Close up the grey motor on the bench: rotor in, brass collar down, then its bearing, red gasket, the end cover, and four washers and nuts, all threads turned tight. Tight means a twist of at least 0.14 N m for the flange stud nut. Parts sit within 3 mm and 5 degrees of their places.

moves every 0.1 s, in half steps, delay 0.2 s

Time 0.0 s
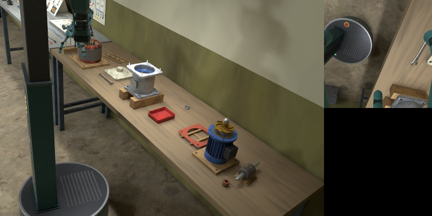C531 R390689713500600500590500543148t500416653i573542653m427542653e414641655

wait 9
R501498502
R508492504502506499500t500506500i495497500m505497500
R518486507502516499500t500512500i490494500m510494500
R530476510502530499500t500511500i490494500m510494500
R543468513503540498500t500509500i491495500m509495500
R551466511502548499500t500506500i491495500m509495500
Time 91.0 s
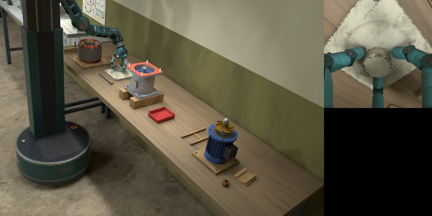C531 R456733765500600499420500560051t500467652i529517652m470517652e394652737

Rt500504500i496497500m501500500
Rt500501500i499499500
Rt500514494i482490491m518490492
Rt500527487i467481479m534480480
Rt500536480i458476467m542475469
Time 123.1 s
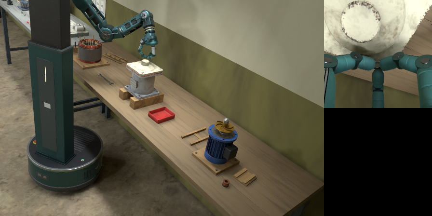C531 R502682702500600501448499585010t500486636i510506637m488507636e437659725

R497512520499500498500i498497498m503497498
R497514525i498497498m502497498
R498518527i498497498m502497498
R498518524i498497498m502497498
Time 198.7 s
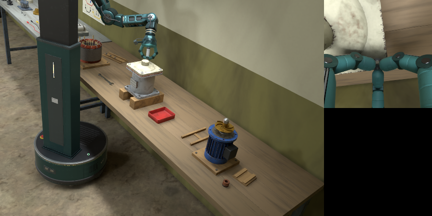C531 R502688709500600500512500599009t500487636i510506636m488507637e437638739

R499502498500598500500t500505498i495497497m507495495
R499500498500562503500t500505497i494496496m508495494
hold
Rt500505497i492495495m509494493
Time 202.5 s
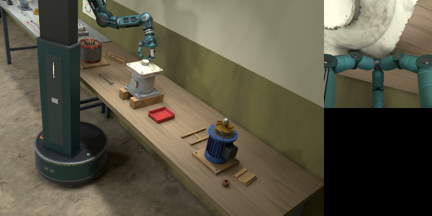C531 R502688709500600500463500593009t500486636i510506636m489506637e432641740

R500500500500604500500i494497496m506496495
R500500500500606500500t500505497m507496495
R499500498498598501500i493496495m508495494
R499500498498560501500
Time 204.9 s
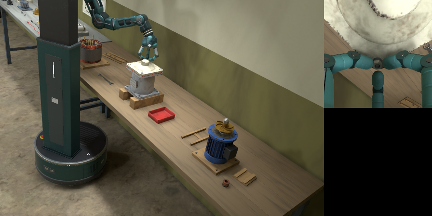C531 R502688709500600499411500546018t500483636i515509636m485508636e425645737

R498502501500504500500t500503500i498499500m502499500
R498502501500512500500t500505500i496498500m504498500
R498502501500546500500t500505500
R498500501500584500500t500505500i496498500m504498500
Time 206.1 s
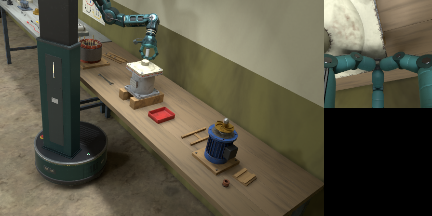C531 R502688709500600500521500598009t500487636i511506636m489506636e441635739

R497500500500562500500
hold
hold
R498498501500500500500
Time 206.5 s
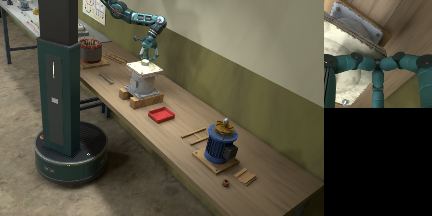C531 R502688709500600500576500565009t500487636i511506636m489506636e451625735

hold
hold
R498500501500496500500t500508494i489493491m513492489
R498500501500488500500t500503498i496498497m505497497
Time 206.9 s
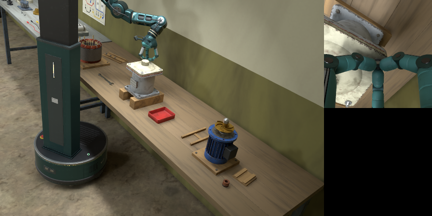C531 R502688709500600500578501563008t500488636i510506636m489506636e451624735

R500500500500452500500t500499500i501500500m499500500
R500500500500414500500t500498500i501501500m499501500
R498500501500398500500t500497500i502501500m498501500
R498500501500394500500t500497500i502501500m497502500
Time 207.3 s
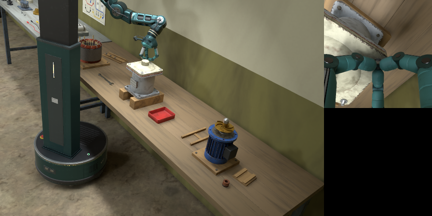C531 R502688709499600500567500575008t500488636i511506636m489506636e449627736

R500500500499394498500t500497500i503502500m497502500
R500500500499394498500
R499500498500396500500
R499500498500396500500
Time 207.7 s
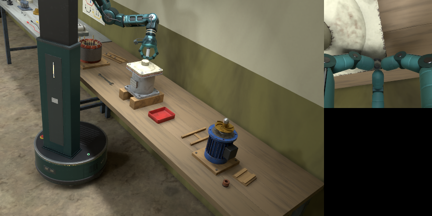C531 R502688709499600500495500600015t500484636i513507636m486508636e437638740

R499500498500394500500t500500501
R499500498500402500500
R500500497499440498500i500500501
R500500500500478497500
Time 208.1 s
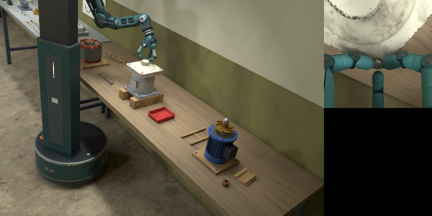C531 R502688709499600500426499567018t500483636i514508636m485509636e427644739

hold
R500500500
hold
R500500500501498502500
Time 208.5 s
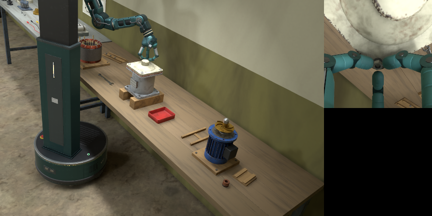C531 R502688709500600499410501544018t500483637i515508637m485509636e424645737

hold
hold
R498500501500502500500t500503500i497498500m502499500
R498500501500510500500t500505500i495497500m504497500
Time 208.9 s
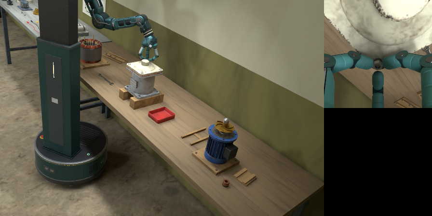C531 R502688709500600500410500544018t500483637i515508637m485509636e425645737

R500500503498544501500t500505500
R500500500498580501500t500499500i495497500m504497500
R498502501500596500500t500499499i500500499m504497500
R500502503499598498500t500501498i498499498m501499499
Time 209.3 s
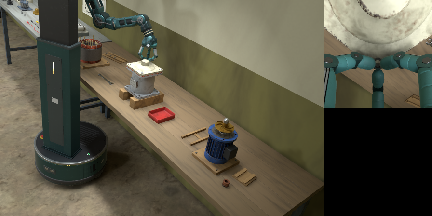C531 R502688709499600500422500563011t500486637i512507638m488507637e426644738

R501502502497600500500t500506497i495497496m504498496
R502502499498600501500m503498497
R502502499500598500500t500505498
R500502500500598500500
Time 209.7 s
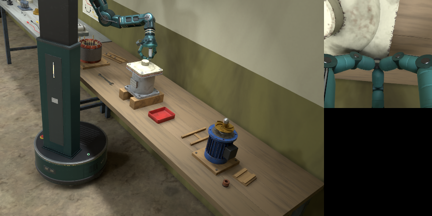C531 R502688709500600499485501599008t500486636i510506636m490506636e433640740

R500502500500598500500
R500502500500598500500t500503499
R502504499500592500500
R502504499501558502500
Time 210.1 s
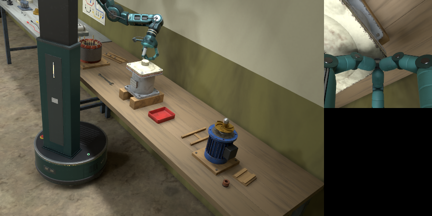C531 R502688709500600499555501584008t500487636i510506636m489506636e445631738

hold
R500504500502504499500
hold
hold
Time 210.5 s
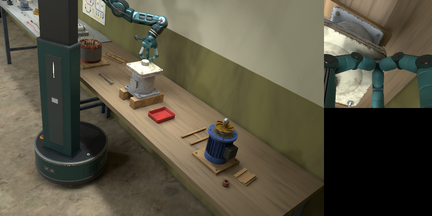C531 R502688709499600499581501559008t500487636i510506636m489506636e453622735

R500504500500496500500t500502499i496498497m502498498
R500504500500486500500t500501499i499499499m501499499
R502504499502450499500t500499500i501500500m499500500
R502504499502414499500t500498500i501501500m499501500
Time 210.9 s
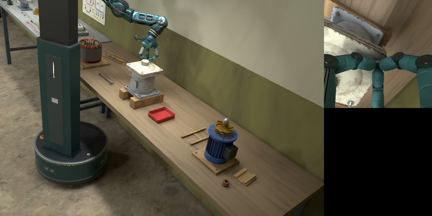C531 R502688709499600499580501560008t500487636i510506636m489506636e453622735

R500504500502396499500t500497500i502501500m498501500
R500502500500392500500t500497500i502501500m497502500
R502502499499392498500t500497500i503502500m497502500
R502500499499392498500
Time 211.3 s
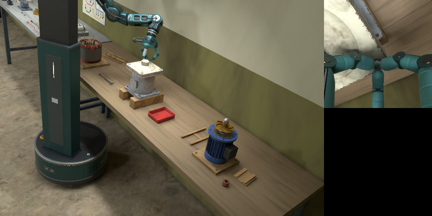C531 R502688709499600501540500591011t500485636i511507636m488507636e445631738

R499500498499394498500t500499500
R499498498499394498500i501501500
R499500498500394500500
R500500500500402500500m500500501
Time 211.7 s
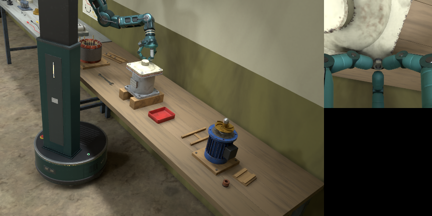C531 R502689709499600500462500593017t500482636i514508636m485508636e432641740

R499500498500440497500
hold
R500500500500498500500
hold
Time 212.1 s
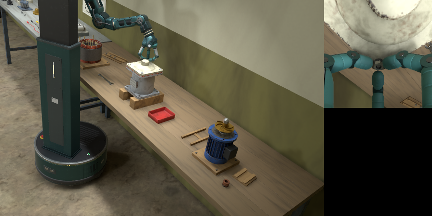C531 R502689709500600500413500549018t500482636i515509636m485509636e425645738

Rt500503501i498499501m503499500
R500500500500502500500t500505501i496498501m504497500
R499502498500510500500t500505500i496498500
R498502501501546502500t500505500m505497500
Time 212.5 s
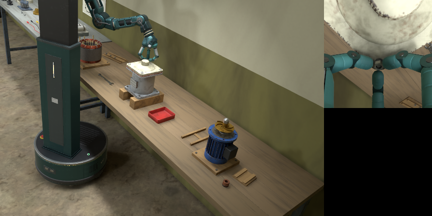C531 R502689709500600499413500550016t500484637i514508637m486508637e425645738

R498502501501584502500t500505500i500500499m500500499
R501502502500602500500t500504497i493496495m506496495
R501502502498606501500t500508492i487493490m512493489
R500502503498606501500t500511490i482490486m517490486
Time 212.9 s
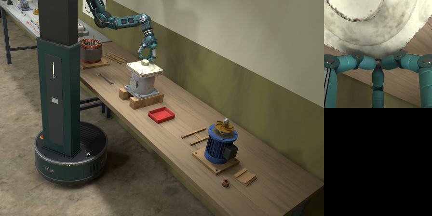C531 R502689709500600500442500581011t500488638i513507637m488507637e428643739

R500500503499606498500m516491487
R501500502500606500500
R501500502501604502500
R501500502500604500500
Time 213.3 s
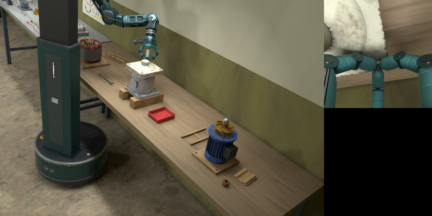C531 R502689709501600500507500600009t500488636i512507636m489506636e438637739

R501500502498598501500
R501500502498562501500
R500500500501522502500
hold
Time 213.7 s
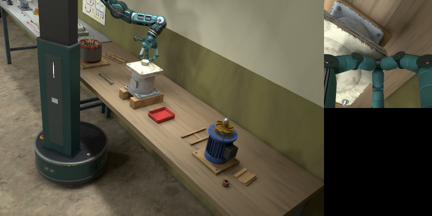C531 R502689709500600499578501563009t500488636i511507636m489506636e451625735

R501500502500500500500
hold
hold
R501500502502498499500t500509493i487493490m512493491
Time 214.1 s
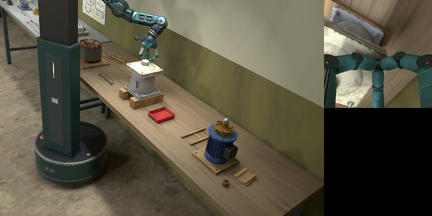C531 R502689709499600499581501559009t500488636i511507636m489506636e453622734

R501500502502488499500t500503498i495497497m504497497
R501500502500452500500t500499500i501500500m499500500
R501500502500416500500t500498500i501501500m499501500
R501500502500400500500t500498500i502501500m497502500
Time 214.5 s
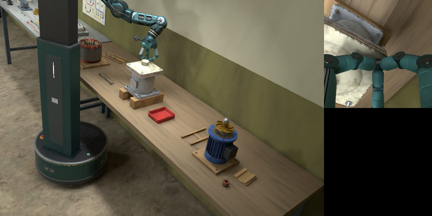C531 R502689709500600500575500566009t500487636i511506637m489506636e452623735

R500502500500394500500t500498500i503502500
R500502500498394501500t500497500m497502500
R497500500498394501500
R497500500500396500500
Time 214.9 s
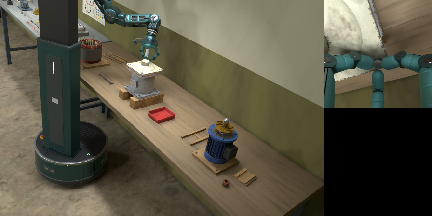C531 R502689709500600500510500599014t500484637i514508637m487507636e441635739

R497500500500396500500
R499500498500396500500
R499500498500402500500
R499500498499438498500
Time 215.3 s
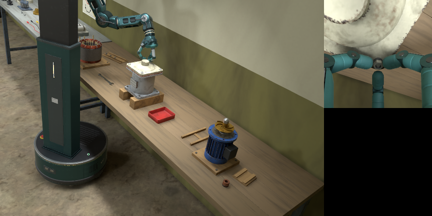C531 R502689709499600500437500578018t500482637i515509637m485508636e430643739

hold
hold
hold
R500500500501486502500
